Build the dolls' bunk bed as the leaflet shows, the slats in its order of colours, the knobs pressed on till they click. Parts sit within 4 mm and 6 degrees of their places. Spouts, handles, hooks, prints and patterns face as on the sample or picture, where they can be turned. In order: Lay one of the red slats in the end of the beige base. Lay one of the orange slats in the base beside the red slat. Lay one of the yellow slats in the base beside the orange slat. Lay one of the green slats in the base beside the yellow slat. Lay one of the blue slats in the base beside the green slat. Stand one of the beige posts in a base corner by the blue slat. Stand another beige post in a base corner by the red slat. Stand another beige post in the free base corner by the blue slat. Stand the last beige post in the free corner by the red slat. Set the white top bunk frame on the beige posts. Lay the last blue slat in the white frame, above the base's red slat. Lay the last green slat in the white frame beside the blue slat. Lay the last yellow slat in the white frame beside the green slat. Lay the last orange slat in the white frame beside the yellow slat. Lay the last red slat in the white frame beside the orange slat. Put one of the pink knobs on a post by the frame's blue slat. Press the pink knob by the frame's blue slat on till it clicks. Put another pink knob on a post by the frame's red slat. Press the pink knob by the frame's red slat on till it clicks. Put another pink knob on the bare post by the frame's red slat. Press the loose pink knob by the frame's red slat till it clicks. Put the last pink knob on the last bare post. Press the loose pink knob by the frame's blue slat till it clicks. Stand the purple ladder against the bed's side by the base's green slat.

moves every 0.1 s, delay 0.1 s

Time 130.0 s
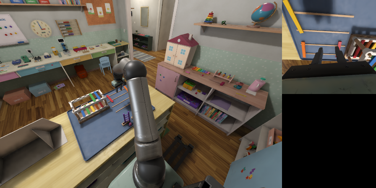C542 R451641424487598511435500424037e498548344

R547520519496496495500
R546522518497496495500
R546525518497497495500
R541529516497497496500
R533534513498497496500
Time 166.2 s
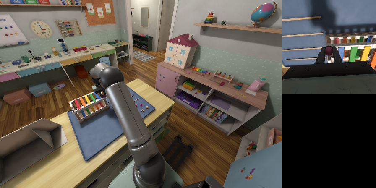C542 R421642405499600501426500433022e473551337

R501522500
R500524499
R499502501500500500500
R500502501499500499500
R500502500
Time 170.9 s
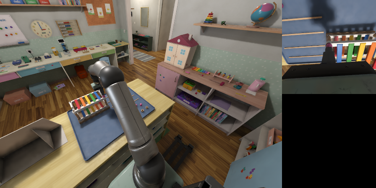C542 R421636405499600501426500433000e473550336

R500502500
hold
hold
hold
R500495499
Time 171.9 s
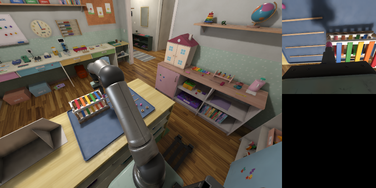C542 R422633405500600501426500433000e474549335

R502494500500499500540
R505489500
R517492501
R531500502
R543508504
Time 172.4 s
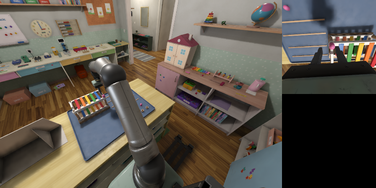C542 R427630405500600501427500432040e476547334

R549516504
R551521504
R551523504
R550524504
R548524504
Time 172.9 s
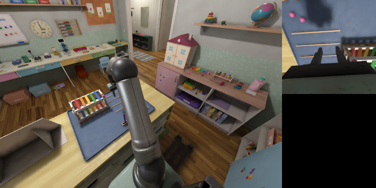C542 R451638407500600501427500432040e488541333

R548525504
R548526504
R547528504
R545530503
R539533503
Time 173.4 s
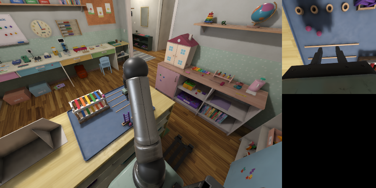C542 R480654409500600500427500432040e498542338

R531533503
R518527501
R506519500
R500510500
hold
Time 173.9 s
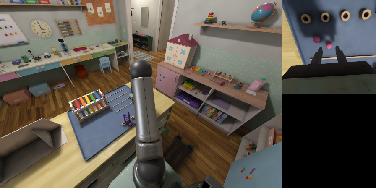C542 R491668410500600500427500432040e503547345

R500500500
hold
R500502500
R500509500499501500500
R500518500
R500522500
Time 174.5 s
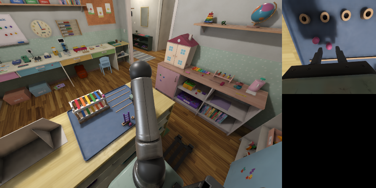C542 R491671410500600500426500433040e502549346

R500520500
R500512500
R500504500
hold
R500500500500500500460
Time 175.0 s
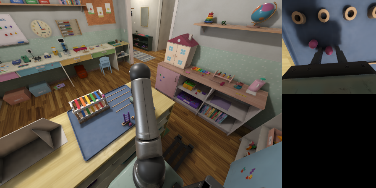C542 R491678410500600500426500433040e502553350

hold
hold
hold
R500499500
R500493500
R499485500
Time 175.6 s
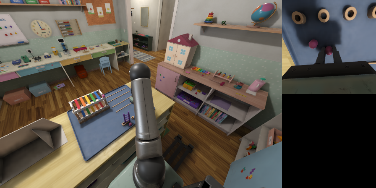C542 R491678410500600500426500433021e502553350

R493473499
R486463497
R476461494
R466464493
R459470492
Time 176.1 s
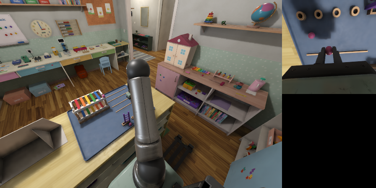C542 R483661408500600500426500433021e500545342

R457474491
R456476491
R455477491
R457478491
R461480492
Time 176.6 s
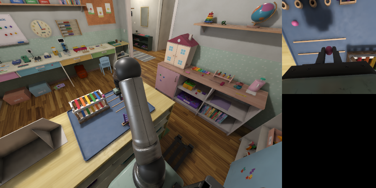C542 R459647403500600500426500433021e491541334

R471486494
R482492496
R492496499
hold
hold
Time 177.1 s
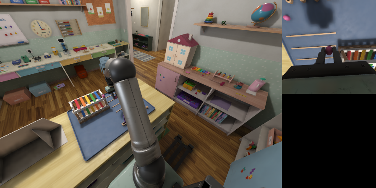C542 R448641401500600500426500433021e486540331

hold
B500501500
B500509500
B501523500
B501538500
B501549500
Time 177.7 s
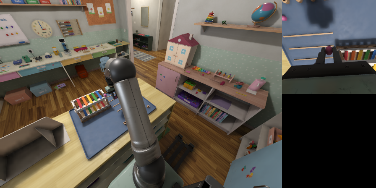C542 R448641401500600499426499433021e486540331

B501554500
B501554500
B501548500
B500536500
B500521500
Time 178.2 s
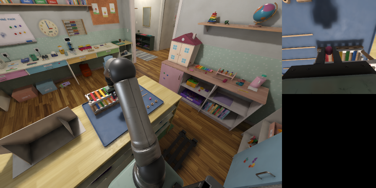C542 R448641401500600500426500433021e488540333

hold
R501501501
hold
hold
hold
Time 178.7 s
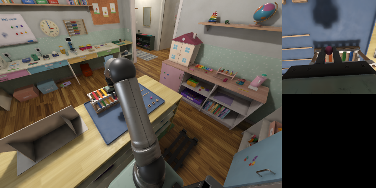C542 R448641401500600500426500433021e486540331

hold
R499493500
R496486499
R485481496
R472479493
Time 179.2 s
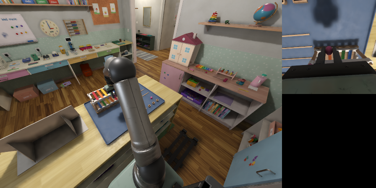C542 R446637401500600500426500433021e486539330

R460482490
R454487489
R451492488
R452495488
R454499488
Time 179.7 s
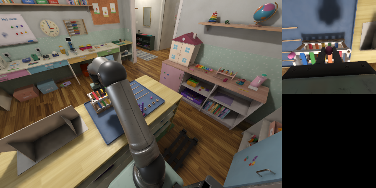C542 R423629395500600500426500433021e478542328

R457503489
R464510492
R474516494
R486517497
R496514499
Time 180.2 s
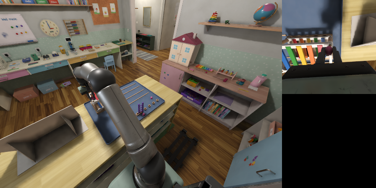C542 R405633390500600499426500433021e466549329

R500509500
hold
hold
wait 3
R500501500
R500503500501500500500
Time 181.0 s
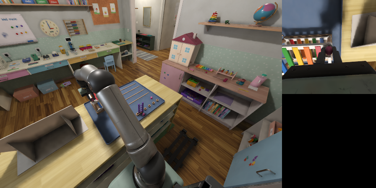C542 R404637390500600500426500433021e465551330

R500504500
R500504500
R500505500
R500506500
R500506500
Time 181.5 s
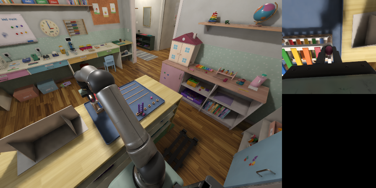C542 R404640390500600500426500433021e465551330

R500505500
hold
hold
R500500500
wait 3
R500500500500500500510
hold
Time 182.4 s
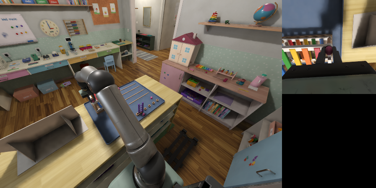C542 R404641390500600500426500433021e464552330

hold
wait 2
R500499500
R501497500
R501495500
R500494500
